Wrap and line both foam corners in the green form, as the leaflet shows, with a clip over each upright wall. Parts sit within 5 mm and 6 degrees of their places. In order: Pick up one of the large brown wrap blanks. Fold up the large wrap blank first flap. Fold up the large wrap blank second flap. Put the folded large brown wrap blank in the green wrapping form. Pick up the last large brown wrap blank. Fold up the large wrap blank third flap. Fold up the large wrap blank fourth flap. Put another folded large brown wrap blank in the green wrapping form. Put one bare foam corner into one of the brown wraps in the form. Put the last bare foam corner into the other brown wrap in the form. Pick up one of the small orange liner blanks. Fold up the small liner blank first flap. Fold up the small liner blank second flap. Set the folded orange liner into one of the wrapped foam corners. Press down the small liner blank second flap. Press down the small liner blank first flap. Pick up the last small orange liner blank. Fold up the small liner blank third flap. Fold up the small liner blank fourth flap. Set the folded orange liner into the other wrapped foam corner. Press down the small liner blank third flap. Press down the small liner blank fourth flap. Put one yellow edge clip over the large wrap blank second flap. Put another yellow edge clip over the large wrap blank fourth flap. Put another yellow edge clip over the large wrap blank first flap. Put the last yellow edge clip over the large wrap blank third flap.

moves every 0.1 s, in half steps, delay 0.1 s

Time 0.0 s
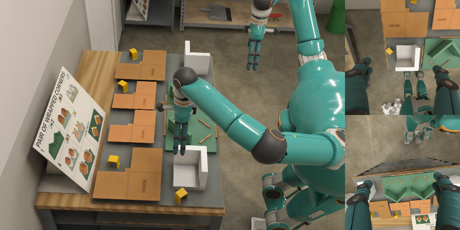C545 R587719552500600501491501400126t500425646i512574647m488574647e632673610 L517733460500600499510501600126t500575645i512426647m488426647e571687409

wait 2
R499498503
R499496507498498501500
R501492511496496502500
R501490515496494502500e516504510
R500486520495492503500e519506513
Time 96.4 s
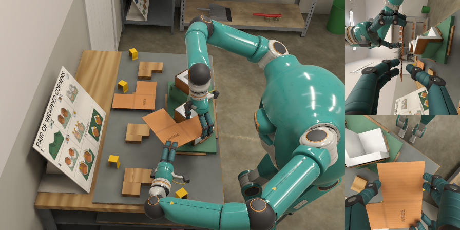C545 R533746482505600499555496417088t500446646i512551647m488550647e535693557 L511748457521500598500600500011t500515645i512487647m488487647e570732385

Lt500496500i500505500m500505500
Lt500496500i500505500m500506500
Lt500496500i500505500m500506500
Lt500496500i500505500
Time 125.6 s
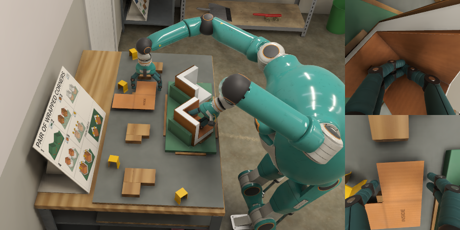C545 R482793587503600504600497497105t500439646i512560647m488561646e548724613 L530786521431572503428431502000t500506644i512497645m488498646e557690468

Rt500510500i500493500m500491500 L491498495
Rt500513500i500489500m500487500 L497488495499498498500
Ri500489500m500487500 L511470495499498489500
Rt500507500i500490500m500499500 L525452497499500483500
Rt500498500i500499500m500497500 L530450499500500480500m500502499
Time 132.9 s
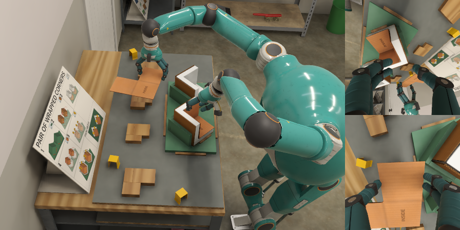C545 R491758569503600503597498474088t500446646i512551647m488551647e549711611 L533747504464586536412482456043t500531646i512471647m488470647e566678416

R544434406499528498500e484468466 L468478418555468463500e551566378
R551458394500528500500e479472461 L466488414553470457500e549574397
R554478386500528500500e477482456 L462498412550474452500e543574418
R554494386497528499500e472488449 L463504413548476448500
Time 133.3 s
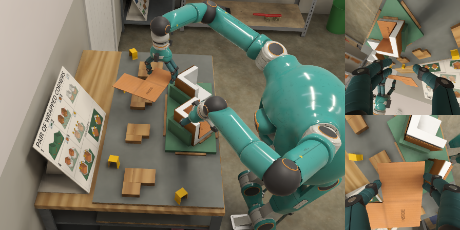C545 R503745545504600502588498452088t500446646i512551647m488551647e544703602 L525742485480573565430536438043t500531646i512470647m488470647e579696385

R553500384497526499500e472490445 L464504415547478445500
R556502385499526498500e469492435 L464504415543482442500
R558500384499526498500e472486427 L465502417541486441500
R558500384499526498500 L468502418539488437500
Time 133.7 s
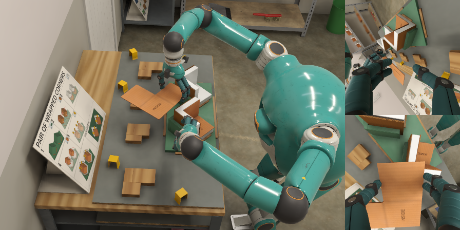C545 R515745519504600501577497436088t500446646i512551647m488551647e537701587 L518742467497553585465579449043t500531646i512470647m488470647e583709377

R554500386499526498500 L469504420535492435500
R554500386497526499500 L467504421533496434500
R553500388497526499500 L467504425531500434500
R550500396500524500500 L471504430526502439500
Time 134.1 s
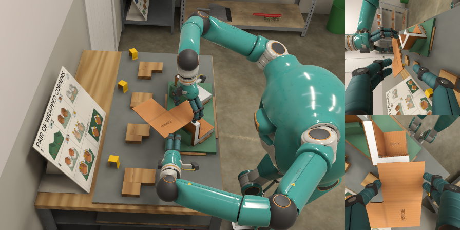C545 R527745494505600500563497422088t500446646i512551647m488551647e534698567 L511742449514527595511595471043t500531646i512470647m488470647e576719380

R537500425500518500500 L480504449518502454500
R524500453497512499500 L488502470510502471500
R510500480 L493500490505502487500
L497500499
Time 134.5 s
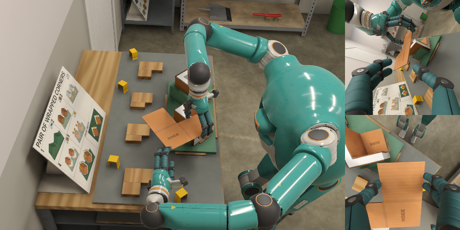C545 R533745482505600499555497417088t500446646i512551647m488551647e534696557 L508742441520514597533592480043t500531646i512470647m488470647e571724384

R500500500
hold
Lt500496500i500504500m500504500
L500506504505500506500t500495500i500505500m500505500
L500514509510502517500t500495500i500505500m500505500
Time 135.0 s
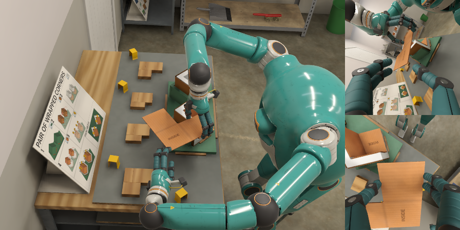C545 R533745482505600499555496417088t500446646i512551647m488551647e534696556 L508742441520514597533592480041t500529646i512472647m488471647e570725385

L501524515520504533500t500495500i500505500m500505500
L500532520527506543500t500495500i500505500m500505500
L503528530522504538500t500495500i500505500m500505500
L506518537515502526500t500495500i500505500m500505500
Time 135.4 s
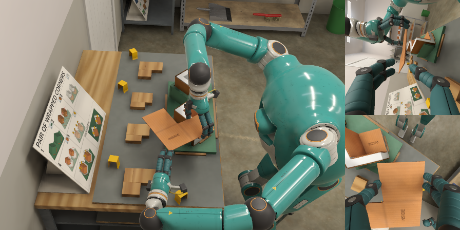C545 R533745482505600499555496417088t500446646i512551647m488551647e534696557 L508747445521503598509600495029t500523646i512477647m488477647e570731386

L510508544508502512500t500495500i500505500m500505500
L510504549t500495500i500505500m500505500
L508500540500500500500t500495500i500505500m500505500
L506500526t500495500i500505500m500505500
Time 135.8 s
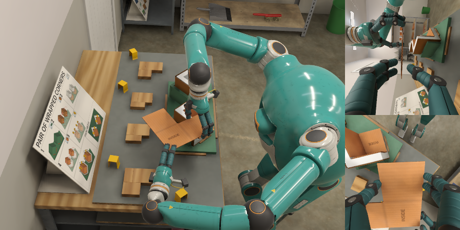C545 R533745482505600499555496417088t500446646i512551647m488551647e534696557 L510749455522500598500600500017t500517646i512483647m488483647e570735386

L503500512t500495500i500505500m500505500
Lt500495500i500505500m500505500
L500500500t500495500i500505500m500505500
Lt500495500i500505500m500505500
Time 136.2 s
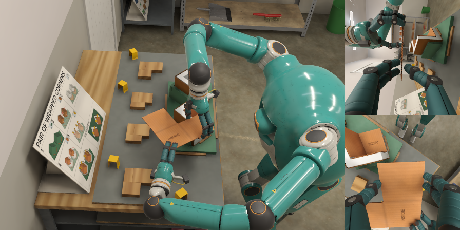C545 R533745482505600499555496417088t500446646i512551647m488551647e534696557 L511749457522500598500600500006t500511646i512488647m488488647e570735386

Lt500495500i500505500m500505500
Lt500498500i500506500m500505500
Lt500493497i500505498m500505498
Lt500481489i500515492m500514492
Lt500470480i500523486m500522487
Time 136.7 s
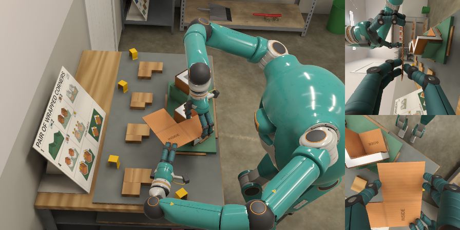C545 R533745482505600499555496417088t500446646i512551647m488551647e534696557 L510749457522500598500600500000t500509646i512492647m488493647e570735385

Lt500468478i500525485m500524486
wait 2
R500498500t500506500i500496500m500495500
R500496500t500501500i500500501m500500501
R500492500t500498500i500502500m500502500
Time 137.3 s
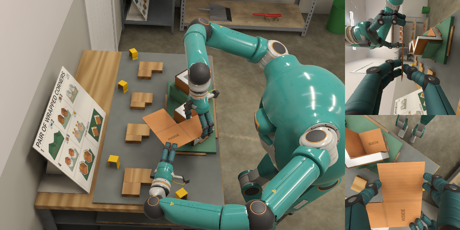C545 R533745482505600499555496417088t500446646i512552647m488551647e534696557 L511749457522500598500600500000t500507645i512493646m488493646e570735385

R500486500t500497500i500503500m500503500
R500468500t500496500i500503500m500503500
R500454500t500494500i500506500m500506500
R500456500t500496500
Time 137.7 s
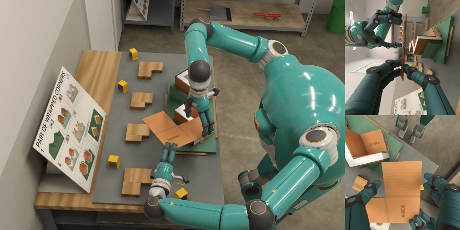C545 R533741482505600499555496417094t500443646i512554647m488554647e534695556 L510749457522500598500600500000t500506645i512493646m488493646e570735385

R500466500m500504500
R500482500
hold
hold
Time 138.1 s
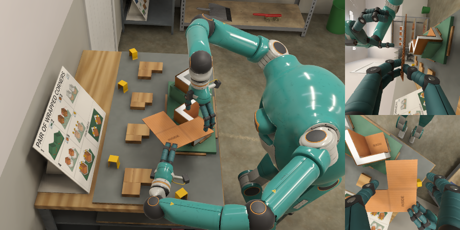C545 R533734482505600499555496417102t500439646i512559647m488559647e536691555 L511749457522500598500600500000t500506645i512493646m488493646e570735385

hold
R501500502503490505500t500505500i500498500m500497500
R504500503502478510500t500513500i500490500m500489500
R508500503502460519500
R512500506503442525500i500490499m500489499
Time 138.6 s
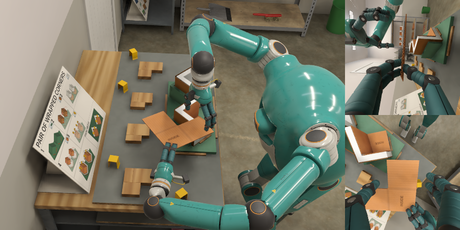C545 R533734483500600500565500424090t500447646i512554647m488553647e536690555 L510749457522500598500600500000t500506645i512493646m488493646e570735385

R514500507505434529500t500504499i500490499m500489499
R514502507506430531500t500503500i500489500m500489500
R512502507505428533500t500504500i500490500m500495500
R512502507504430531500t500507500i500495500m500495500
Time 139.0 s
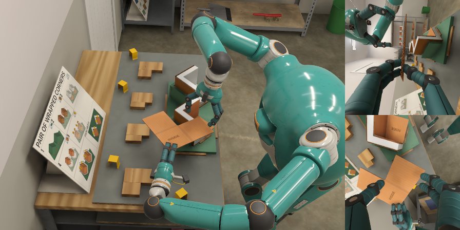C545 R535734484480598499589518459073t500453645i512544646m488542646e537689557 L511749457522500598500600500000t500506645i512493646m488493646e570735385

R513502509504430531500t500508500i500496500m500497500e505494529
R513502509506430531500t500499500m500496500
R513502509506430531500t500502500m500498500
R513508509504434531500t500503500i500498500m500498500
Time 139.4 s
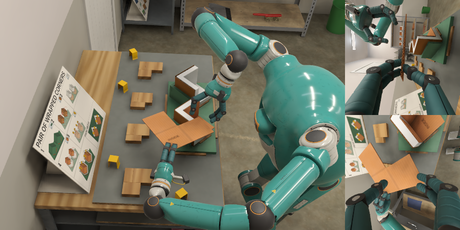C545 R537735485461591486591541510062t500459646i512538647m488538646e537688564 L511749457522500598500600500000t500506645i512493646m488493646e570735385

R512534507500450529500t500509499i500495499m500495499
R508558503497468521500t500501500i500499500m500499500
R501558497495484513500t500501500i500501500m500501500
R494546492497496508500t500498500
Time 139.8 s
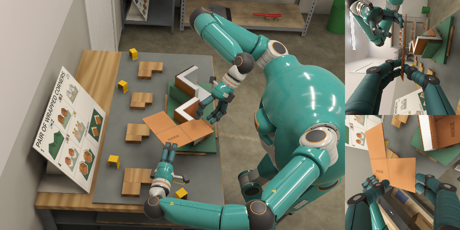C545 R540741486451581470570558542054t500464645i512535646m488534646e536694571 L511749457522500598500600500000t500506645i512493646m488493646e570735385

R482526486
R477508484 L500500500
R482486491501500497500e504490500
R489470496504500494500
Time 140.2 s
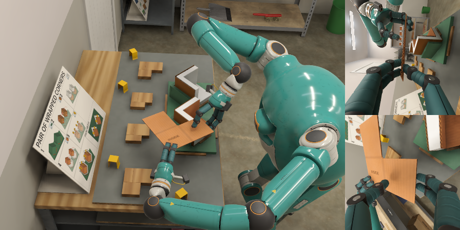C545 R536747484448579468567561542058t500462645i512537647m488536646e534698569 L510749457522500598500600500000t500506645i512493646m488493646e570735385

R487448495509500487500
R480434490513500481500
R468430480514500478500 Lt500470480i500526485
R458438471515500475500
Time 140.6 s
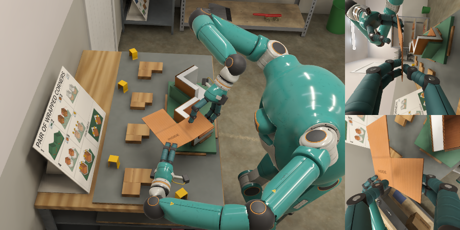C545 R533737482456586473572552546059t500462645i512537647m488537646e536693569 L510749457522500598500600500000t500507645i512492646m488494646e570735386

R446450466517500474500
R440464462517500474500
R435482460514502478500
R431496457512502483500
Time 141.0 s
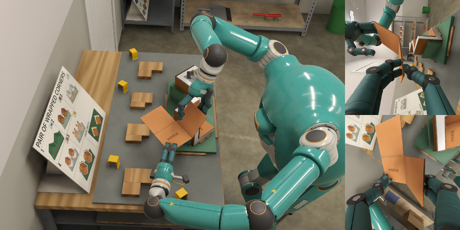C545 R523726476475595484580530551059t500462645i512538647m488538646e536690557 L510749457522500598501600500000t500507645i512492646m488494645e570735386

R434512458506500490500
R439528460i500499500m500498500
R452542459
R466546456
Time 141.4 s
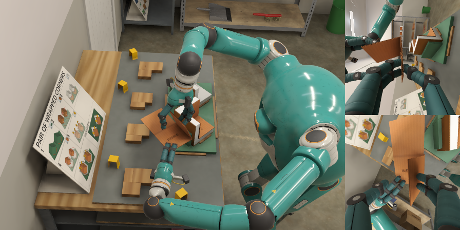C545 R509729467484598489583519553059t500462645i512538647m488538646e537693542 L510749457522500598501600500000t500507645i512492646m488494645e570735386

R480540463m500498501
R490528474
R496514486m500497500
Rm500495500
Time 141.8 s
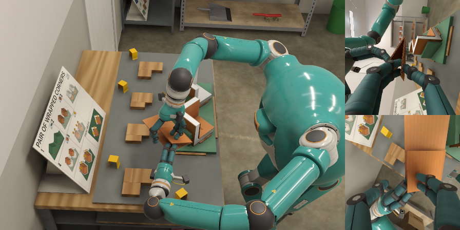C545 R504737459484598489583520553060t500462645i512537647m488540647e538698533 L510749457522500598500600500000t500507645i512494646m488493646e570735385

hold
Rm500493500
Rm500492500
hold
Rm500491499
Rm500491499
Rm500490499
Rm500490499
hold
R499504498499502503500m500490500
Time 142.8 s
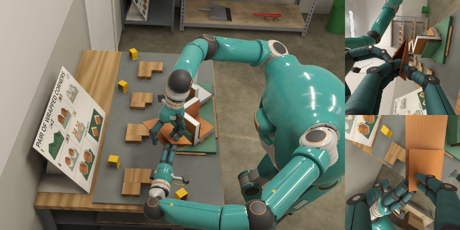C545 R504737458484598489583520553059t500462645i512537647m488539646e538698533 L510749457522500598500600500000t500506645i512493646m488493646e570735386

hold
Rm500491500
hold
hold
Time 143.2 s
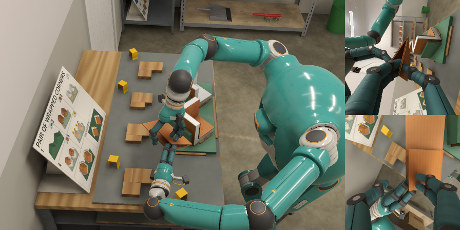C545 R504737458483598489583520553058t500462645i512537647m488536647e538698533 L510749457522500598500600500000t500506644i512493646m488493646e570735386

hold
Rm500494500
hold
Rm500495500
hold
Lt500471481m500525486
hold
Rm500496500
R500500500
R502492510
R508480521
R517462536m500498499
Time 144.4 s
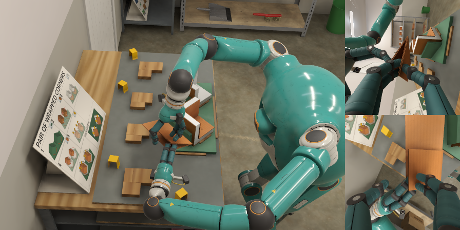C545 R504737459483598489583520553057t500462645i512537647m488534647e538698534 L510749457522500598500600500000t500506644i512493646m488493646e570735386

R529450546m500500499
R541454545m500502500
R544468541m500504500
R521482543m500504501
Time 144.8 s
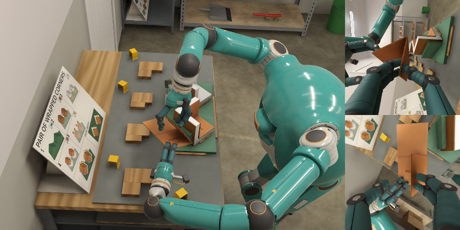C545 R512727469482598489583521552057t500462645i512537647m488533646e537692546 L510749457522500598500600500000t500506644i512493646m488493646e570735386

R491492551
R467498566
R456500574
R460502561
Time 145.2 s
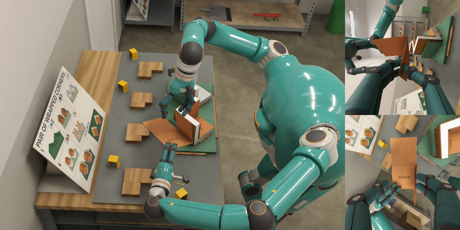C545 R510725479482598489583521552058t500462645i512537647m488537647e536692555 L510749457522500598500600500000t500506644i512493646m488493646e570735385

R476500538
R488500517
hold
Li500526484m500526485
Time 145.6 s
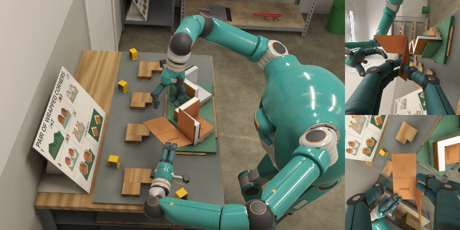C545 R504725489482598489583521552058t500462645i512537647m488537647e535693562 L510749457522500598500600500000t500506644i512493646m488493646e570735386

hold
hold
hold
R503502505497510495500t500505500i500495500m500495500 L504500503
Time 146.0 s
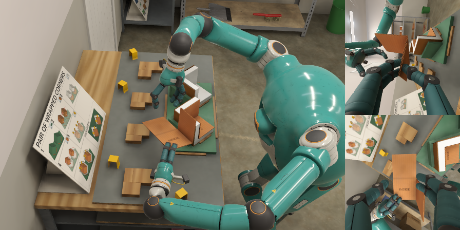C545 R504725489482598489583521552058t500462645i512537647m488537647e535693562 L510749457522500598500600500000t500506644i512493646m488493646e570735386

R503508512494522487500 L508500507
R502514523490540478500t500501500i500499500m500499500 L513500514e509490491
R506520532486554471500t500504499i500497499m500496499 L521500521
R512524543484564466500t500501500i500499500m500499500e501518557 L529500528
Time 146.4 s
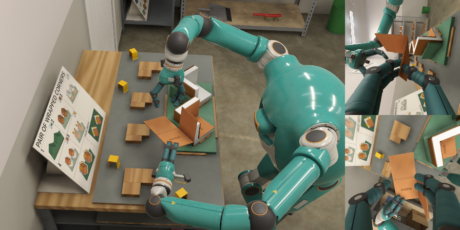C545 R505727491489599487592515537051t500465645i512533647m488533647e534695565 L512749459522500598500600500000t500506644i512493646m488493646e571734384

R517526550483568464500t500505499i500496499m500496499 L534502530
R520526552483568464500t500508499i500493499m500493499 L536502534
R522526551483568464500t500500501i500500501m500501500 L537502536
R522524551483568464500i500502501m500502501 L537500536
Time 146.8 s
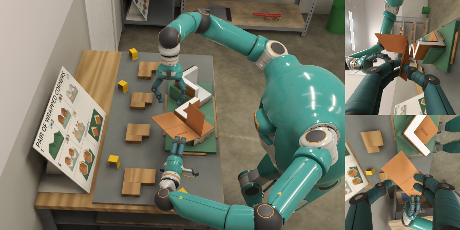C545 R509733503507596474597487481041t500471644i512529646m488529646e536701584 L520749467522500598500600500000t500506644i512493646m488493646e576733380

R520526552482566462500m500504501 L536502534t500472482m500526484
R516528548482566462500 L532502529
R510536540483564464500t500499500 L524500522
R505556524481546469500 L516500515
